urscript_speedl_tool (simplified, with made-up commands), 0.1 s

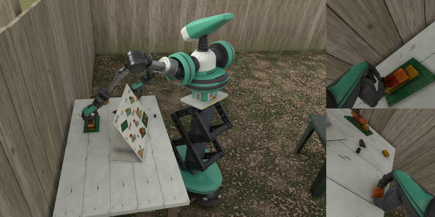R -156 981 1618, -1 100 0, -98 -1 -18, 26, tips 15 23 124, 23 63 125, 6 64 125, -10 43 56, -22 42 51. L -410 931 1226, -1 100 0, 98 1 18, 0, tips 17 -38 106, 19 -56 107, 6 -43 74, -10 -40 66, -21 -39 59. Base. Camera 1001, 3 55 83, 100 -5 0

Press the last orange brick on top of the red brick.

right: speedl(in_tool([0.000, 0.000, 0.000, 0.00, 0.00, 0.00]), a=5)
right: rq_move(227)
right: set_thumb([0.000, 0.000, 0.000])
right: set_index([0.000, 0.000, 0.000])
right: set_middle([0.000, 0.000, 0.000])
right: set_ring([0.000, 0.000, 0.000])
right: set_little([0.000, 0.000, 0.000])
left: speedl(in_tool([-0.008, 0.007, 0.009, 0.00, 0.00, 0.00]), a=5)
left: rq_move(233)
left: set_thumb([0.000, 0.000, 0.000])
left: set_index([0.000, 0.000, 0.000])
left: set_middle([0.000, 0.000, 0.000])
left: set_ring([0.000, 0.000, 0.000])
left: set_little([0.000, 0.000, 0.000])
set_base([0.000, 0.000, 0.00])
